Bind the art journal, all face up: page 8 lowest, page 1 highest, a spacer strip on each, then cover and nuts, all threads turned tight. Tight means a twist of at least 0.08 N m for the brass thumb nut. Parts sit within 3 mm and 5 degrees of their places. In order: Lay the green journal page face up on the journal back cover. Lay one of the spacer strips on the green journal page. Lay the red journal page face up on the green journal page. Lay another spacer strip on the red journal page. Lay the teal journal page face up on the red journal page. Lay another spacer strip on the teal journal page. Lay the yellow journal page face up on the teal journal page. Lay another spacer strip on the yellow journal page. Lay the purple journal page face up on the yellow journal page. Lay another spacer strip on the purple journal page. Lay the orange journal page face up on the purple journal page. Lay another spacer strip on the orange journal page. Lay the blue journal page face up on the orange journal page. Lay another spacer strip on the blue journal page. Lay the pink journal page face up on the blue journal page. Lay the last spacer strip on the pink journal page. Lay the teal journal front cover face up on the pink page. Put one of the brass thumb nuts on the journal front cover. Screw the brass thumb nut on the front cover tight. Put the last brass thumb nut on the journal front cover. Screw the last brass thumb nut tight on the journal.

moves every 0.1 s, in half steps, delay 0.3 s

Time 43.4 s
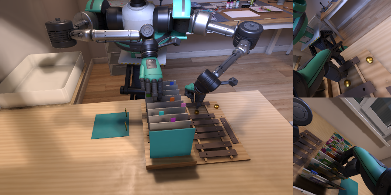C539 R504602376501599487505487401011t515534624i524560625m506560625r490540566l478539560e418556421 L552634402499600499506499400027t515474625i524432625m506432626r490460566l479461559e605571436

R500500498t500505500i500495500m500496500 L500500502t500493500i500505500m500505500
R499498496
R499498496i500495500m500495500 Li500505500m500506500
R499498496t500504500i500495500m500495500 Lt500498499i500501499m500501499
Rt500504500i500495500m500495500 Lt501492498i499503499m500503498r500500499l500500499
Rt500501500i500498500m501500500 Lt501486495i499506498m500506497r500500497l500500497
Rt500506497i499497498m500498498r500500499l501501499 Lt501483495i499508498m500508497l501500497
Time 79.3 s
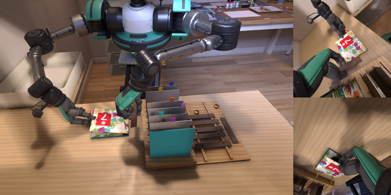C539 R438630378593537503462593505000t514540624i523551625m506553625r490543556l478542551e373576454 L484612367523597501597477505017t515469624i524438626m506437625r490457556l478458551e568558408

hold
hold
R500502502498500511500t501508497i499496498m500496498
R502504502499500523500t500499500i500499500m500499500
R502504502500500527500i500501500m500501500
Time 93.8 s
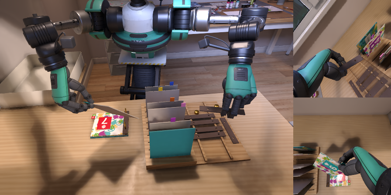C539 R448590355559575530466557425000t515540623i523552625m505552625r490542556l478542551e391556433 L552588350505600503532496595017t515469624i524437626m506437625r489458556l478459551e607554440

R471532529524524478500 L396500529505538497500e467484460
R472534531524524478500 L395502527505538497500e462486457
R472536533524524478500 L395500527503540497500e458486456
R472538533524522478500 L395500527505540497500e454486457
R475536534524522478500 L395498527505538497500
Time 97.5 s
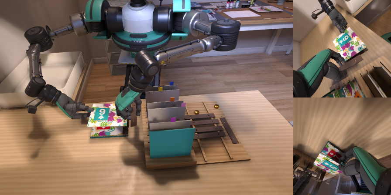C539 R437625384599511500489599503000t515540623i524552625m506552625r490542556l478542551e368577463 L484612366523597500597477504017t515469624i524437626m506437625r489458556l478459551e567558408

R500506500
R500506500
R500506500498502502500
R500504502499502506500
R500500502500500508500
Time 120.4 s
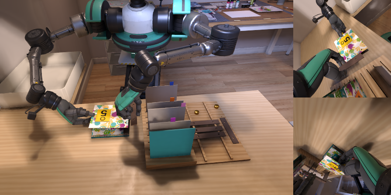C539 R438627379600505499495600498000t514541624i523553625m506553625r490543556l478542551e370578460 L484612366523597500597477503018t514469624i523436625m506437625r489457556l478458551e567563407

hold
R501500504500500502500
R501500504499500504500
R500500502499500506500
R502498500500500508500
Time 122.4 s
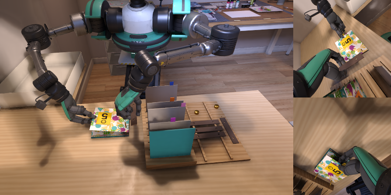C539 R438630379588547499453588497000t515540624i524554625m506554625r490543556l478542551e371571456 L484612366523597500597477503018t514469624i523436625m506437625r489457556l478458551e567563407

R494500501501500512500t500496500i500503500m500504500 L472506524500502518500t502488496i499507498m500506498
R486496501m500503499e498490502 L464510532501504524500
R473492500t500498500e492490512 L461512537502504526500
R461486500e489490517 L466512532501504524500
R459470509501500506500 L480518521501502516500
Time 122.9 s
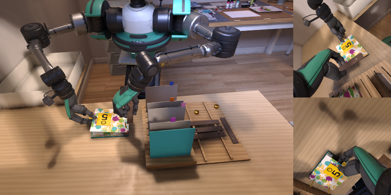C539 R436630379580559499441580497008t514535624i524558625m506558625r490543556l478542551e372568453 L477614371509600500600491500018t515469624i523436625m507437625r489457556l478458551e570566408

R464448514503500512500 L491520508
R475440516505500515500m500501500r500499504l500499503 L498514502
R485450514505500513500t500499500i500501500 L500506502
R494470510m500501501r500498507l501498506
Rl501499503
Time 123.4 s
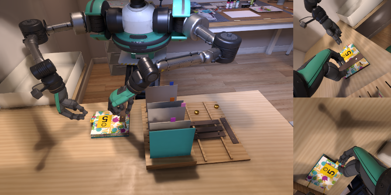C539 R428620382576565500435576499009t515535624i524559625m506559625r490542558l478541552e370564457 L473618375499600500600501499018t515469624i523436625m507437625r489457556l478458551e572571409

Rr500501503 L500500500
R500500500r500500502l500500502
Rr500500502 L502502500
R500498500500500502500 L506512501496500501500
Rl501500502 L510522500495500503500
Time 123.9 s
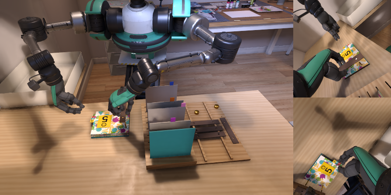C539 R427618382575567500433575499010t514534624i524560625m506560626r490541564l478540556e369563458 L473618375500600500600500499018t515469624i523436625m507437625r489457556l478458551e572571409

Rr500499501 L508524500
L504522501
L500516500
L500514500
L500510500
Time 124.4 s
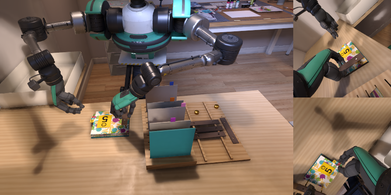C539 R427618382574567500433574500010t515535624i524560625m506560626r490540566l479540559e370563458 L474623375498600498600502499018t515469624i523436625m507437625r489457556l478458551e574574410

L500510502
L498508500
L498508500
L500506498
hold
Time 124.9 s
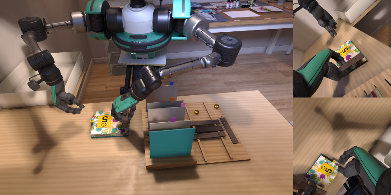C539 R427618382574567501433574500010t515535624i524560625m506560626r490540566l479540559e370563458 L474626375498600498600502499018t515469624i523436625m507437625r489457556l478458551e574575410

L502502500
L502502502t500488497i500506498
L503504503e500494500
L499502504
L498500500
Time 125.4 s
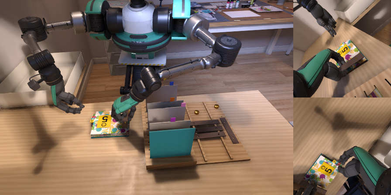C539 R427618382574567501433574500010t515535624i524560625m506560626r490540566l479540559e370563458 L474627375498600498600502499018t515469624i523437625m507437625r489457556l478458551e574575410

hold
hold
hold
L498502500501502494500
L498504498499500488500
L496506501500500482500
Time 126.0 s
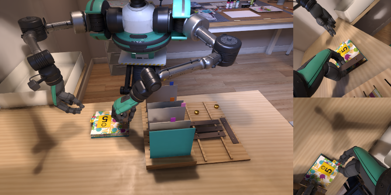C539 R427618382574567501433574500010t515535624i524560625m506560626r490540566l479540559e370563458 L474627375498600498600502499018t514470624i524437625m507437625r489457556l478458551e574575410

L496508501500500482500
L496510501501500484500
L498512500500500490500
L500510500
L500504500500500498500
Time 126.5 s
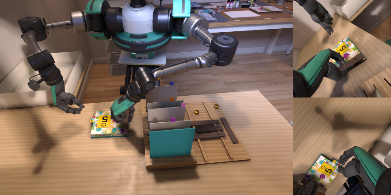C539 R427618382574567501433574500010t515535624i524560625m506560626r490540566l479540559e370563458 L474629375510599499599490499018t514470624i524437625m507437625r489457556l478458551e568572408

hold
Lt502487497
Lt501490498i499504499m499504499
Lt500497499i500501499m500502499
Lt500501500i500499500m500499500
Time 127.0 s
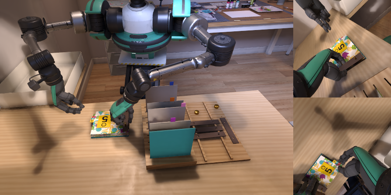C539 R427618382574567501433574500010t515535624i524560625m506560626r490540566l479540559e370563458 L474630375514599499599486499018t514470624i524437625m507437625r489457556l478458551e566572407

Lt500501500i500499500
Lt500502500i500498500m500498500
Li500498500m500498500
Lt500502500
Lm500498500r500501502l500501501
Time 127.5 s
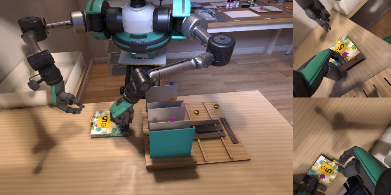C539 R427618382574567501433574500010t515535624i524560625m506560626r490540566l479540559e370563458 L474630375514599498599486499022t514472624i524435625m506436625r489457556l478458551e566572407

R502498500500498500500 Lm500498500r500502506l501502505
R511494494498494502500 Li500499501r500501505l500501503
R521486483495488505500 L500496500t501501500r500501503l501502505
R535476472488480509500 L500484500r500500502l500500503
R547468463485474514500 L500468500
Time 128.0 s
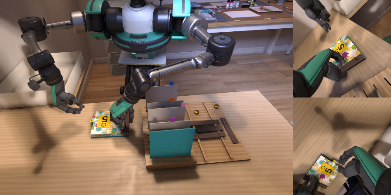C539 R427618382574567501433574499010t515535624i524560625m506560626r490540566l479540559e370562457 L474630375514599498599486499025t514473624i524434625m507433625r490459559l478459554e566572407

R556464457483470516500 L502442500r500500502l500500502
R560462454483468516500 L504420499500498500500r500500502e508460500
R560462454481466516500 L512404499498488500500
R560460456481466516500 L523396501498480500500r500500502l501500501
R561460458481468516500 L535394501498470502500
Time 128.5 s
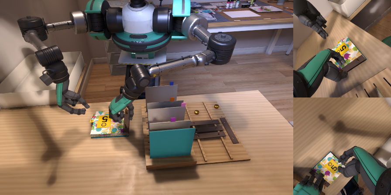C539 R438611374566575508428565477010t515535624i524560625m506560626r490540566l479540559e378559445 L474622375514599498599486499027t515474624i524433626m507432625r490459563l478460558e567568407

R560462456481468516500 L545398501498466502500
R560462456481468516500e553472462 L555410500498462502500r500501501l500501500e551456528
R558462457481468514500e554472466 L564426501498462502500e556462533
R558462457481468514500 L576450500498460502500e564476541
R558464457483468516500 L584468498498460502500e569492546
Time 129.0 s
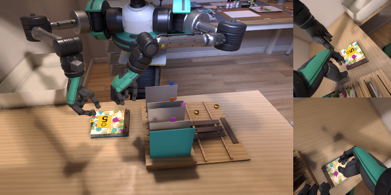C539 R452602363550585513431549446010t515535624i524560625m506560626r490540566l479540559e391553433 L482596375512599499597488521027t515474624i524433626m507432625r490459565l479460559e577557412

R561464458483466516500 L592484499497460503500e571502552
R561466458481466516500 L596496500498462502500e570504559
R563464462481468514500 L598498499497462503500e567510563
R565468468481468516500 L596498500497462503500e561508567
R570478475481468516500 L596500500498462500500e555516564
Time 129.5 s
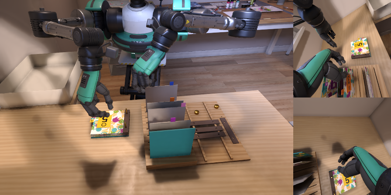C539 R466593351534593512446530422010t515535624i524560625m506560626r490540566l479540559e406547426 L502587375509600501584492554027t515474624i524433626m507432625r490460566l478461559e595554425

R576480482481468514500 L598496497498460500500e546512564
R582492493481468514500 L598500499498460502500e543516566
R585494498481466516500 L596498500497462503500
R589500505481466516500 L594500500497462503500
R592502509481468516500 L592504501498462502500
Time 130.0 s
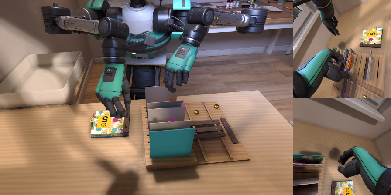C539 R484587344518598504468510406010t515535624i524560625m506560626r490540566l479540559e421544422 L527587375506600501561495579027t515474624i524433626m507432625r490460566l478461559e608558442

R594506508483468514500 L582516499498460502500
R588514508483468514500e552512495 L567534500498460500500
R560532505488478509500e532538489 L547556500498462500500
R534546505493488506500e515556486 L529572500497462503500
R510536500 L512590499497464503500
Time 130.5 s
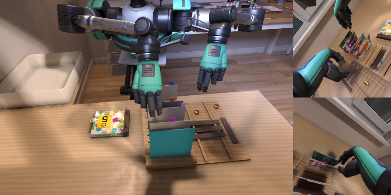C539 R506587344504600492497492400010t515535624i524560625m506560626r490540566l479540559e435544421 L550589375502600500531499595027t515474624i524433626m507432625r490460566l478461559e615562457

R502514500 L504600501498466500500
L500606502498474500500
L500602502498484500500
L498586500498492500500
L500566500
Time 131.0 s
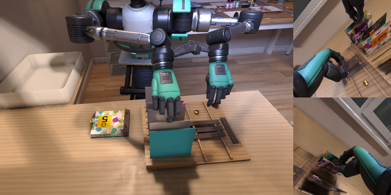C539 R512594345501599487505487401010t515535624i524560625m506560626r490540566l479540559e437552419 L556610375501600499499501600027t515474624i524433626m507432625r490460566l478461559e616565460

L500538500
hold
hold
hold
R502508500 L498516502
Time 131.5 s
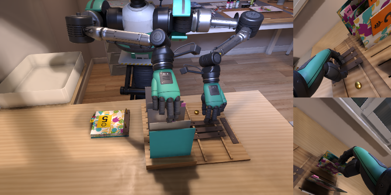C539 R513595345501599487505487401010t515535624i524560625m506560626r490540566l479540559e437552419 L556628374501600498494502600027t515474624i524433626m507432625r490460566l478461559e615567459

R504518499 L498530500502500500500
R504524499 L500530500
R502522500 L500516500
R500520500 L499508506
R498516502e499520496 L498502511
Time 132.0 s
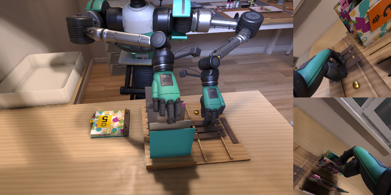C539 R513598344501599487505487401010t515535624i524560625m506560626r490540566l479540559e438553419 L556632374501600499494501600027t515474624i524433626m507432625r490460566l478461559e615567457

R498508500 L500500510
L500498510
L501496504
L500496498
L501500494
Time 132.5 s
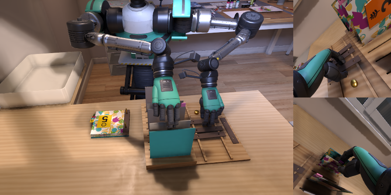C539 R513601344501599487505487401010t515535624i524560625m506560626r490540566l479540559e437556418 L555633377501600499494501600027t515474624i524433626m507432625r490460566l478461559e615567459

L499506496
L500506500
L500504502
hold
R500500502 L500500500
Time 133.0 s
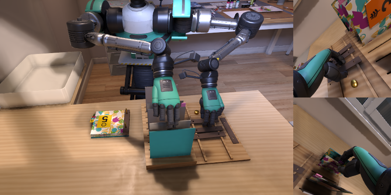C539 R513601344501599487505487401010t515535624i524560625m506560626r490540566l479540559e437556418 L556634376501600499494501600027t515474624i524433626m507432625r490460566l478461559e615567458

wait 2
R500500498t500502500i500497500m500497500 Lt500497500i500503500m500503500
R499498496t500504500i500495500m500494500 Lt500495500i500506500m500505500
R501498496 Lt500495500m500505500
Rt500504501i500495500m500494500 Lt500495500i499506500m500505500
R500498498t500503501i500495500m500495500 Lt500497499i499502499m500501499
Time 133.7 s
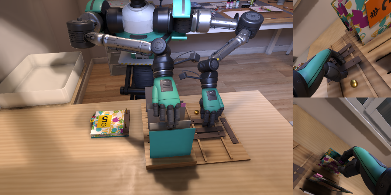C539 R513601344501599487505487401006t515536624i524557625m507557626r490540566l479540559e438556418 L556634376501600499494501600022t515472624i524435626m507435625r490460566l478461559e615567458

R500494498m500499499 Lt501492497i499504498m500503498r500499499l501499499
R500482500t501506497i499498499m499497498r500500499 Lt501486496i499506498m499505498r500500497l501499497
R497466503t502513494i498496497m499494496r500500497l500500498 Lt501485496i499507498m499506498
R484450503t502518492i498493496m499492496 Lr500500497
R465442501t502516493r500500497l501500497 Li499508497m500507497r500500497l501499498
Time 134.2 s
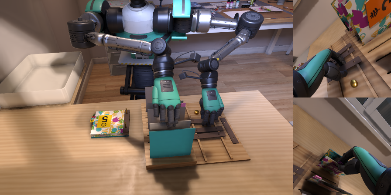C539 R513600343501599487505487401000t514538626i524552626m507553626r490540566l479540559e438556419 L556634376501600499494501600018t515471624i524438625m507437625r490460565l479461559e615567458

R438444499r500500497 Ll501499498
R411452495t502515494l501501498 L498500500i499508498r500500497l500500498
R394464492r500500497l500500498 Li499507498l500500498
R388474491502500498500 Lr500499497l500500498
R386482492507504494500r500501497l500500498
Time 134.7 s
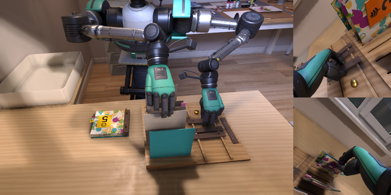C539 R502587343501599487505487401000t515540623i524552625m506552625r490540562l479540556e428550420 L556634376501600499494501600017t515470624i524438625m506437625r490460560l479460555e615567458

R392488493512510491500 Lr500499498l500499498
R415492494519516486500r500501498l500501498
R442496496525520482500 L502498500
R459496499526520480500 L502484502r500499499l500499499
R465498499526522480500r500501499l500501498 L502466502
